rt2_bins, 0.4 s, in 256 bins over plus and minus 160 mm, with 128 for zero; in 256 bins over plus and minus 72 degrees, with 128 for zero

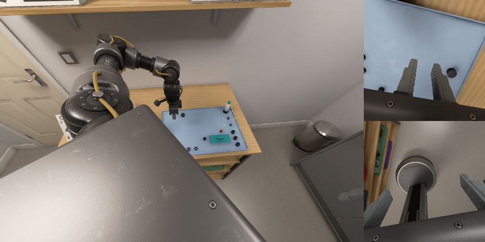R 408 -206 412, 0 0 -100, 0 -100 0, 110. L 364 470 139, 0 0 -100, 55 84 0, 24. Base. Head 52 54. Camera 96 58 753, 37 46 -81, 78 -62 0

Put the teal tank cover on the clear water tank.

0 128 128 128 128 128 128 0 170 67 113 128 128 127 199 128 128 128 128 128
